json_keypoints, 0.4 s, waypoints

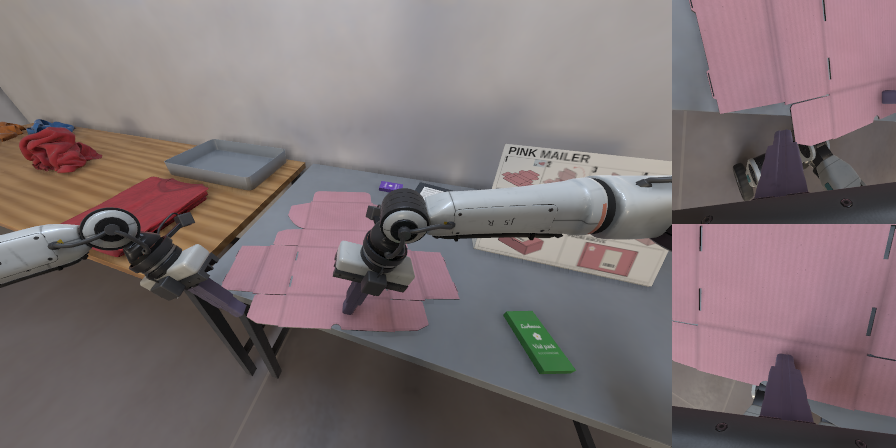R 406 -27 795, 2 26 -97, -7 -96 -26, 0. L 404 210 791, -2 -50 -87, -4 -87 50, 0. Base. Head 0 40. Camera 154 0 1237, 77 0 -64, 0 -100 0
{"right": {"points": [403.9, -57.8, 911.2, 407.2, -16.9, 798.0, 405.8, -36.2, 792.8]}, "left": {"points": [405.8, 269.8, 895.3, 403.1, 201.6, 796.1, 404.0, 219.0, 786.1]}, "base": [0.0, 0.0, 0.000], "head": [0.001, 0.699]}

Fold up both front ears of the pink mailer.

{"right": {"points": [404.3, -57.8, 903.7, 407.2, -17.0, 790.4, 405.7, -36.3, 785.2]}, "left": {"points": [406.1, 256.4, 890.6, 403.4, 188.2, 791.4, 404.3, 205.6, 781.5]}, "base": [-0.2, 0.0, 0.000]}
